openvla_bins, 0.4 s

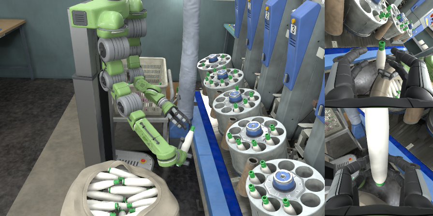R 98 236 1312, 32 16 93, 86 35 -36, 31, tips 19 -23 145, 18 24 146, -18 24 146, -18 -23 145. L 112 81 1341, 65 65 -40, -40 -15 -90, 53, tips 18 35 146, 18 -34 147, -18 -35 147, -18 35 147. Base. Camera 1566, 3 -86 -50

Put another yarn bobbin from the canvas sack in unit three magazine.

130 127 130 129 128 126 33 128 128 128 128 128 128 128 128 128 128 128 128 126 129 128 127 129 129 107 128 128 128 128 128 128 128 128 128 128 128 128 128 128 128
